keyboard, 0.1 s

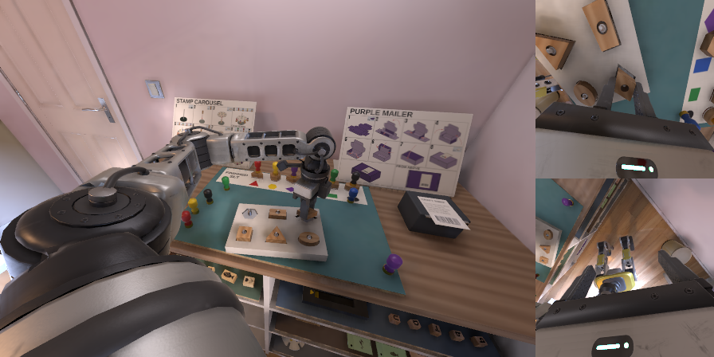R 303 46 -42, 0 100 0, 64 0 -76, 110. L 115 372 370, 0 100 0, 62 0 79, 31. Base. Head 50 35. Camera 440, 0 57 82, 100 0 0

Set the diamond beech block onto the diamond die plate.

L> f3 x31
